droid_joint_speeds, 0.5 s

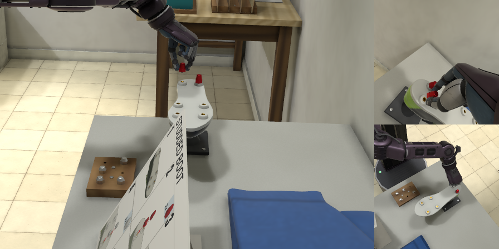R joints 95 12 -105 82 -120 67 -99, 593 44 995, 0 0 -100, 100 1 0, 5, tips 14 26 105, 14 50 106, 6 38 53, -9 36 47, -18 35 42. Torso joints 699. Base. Camera 583 -1344 1499, 2 90 -43, 100 0 4

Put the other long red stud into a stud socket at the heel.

[-0.08, -0.01, -0.04, -0.04, -0.07, -0.06, 0.03, 1.00, 0.000, 0.000, 0.000, 0.000, 0.000, 0.000, 0.000, 0.000, 0.000, 0.000, 0.000, 0.000, 0.000, 0.000, 0.000, 0.000, 0.000, 0.000, 0.000]
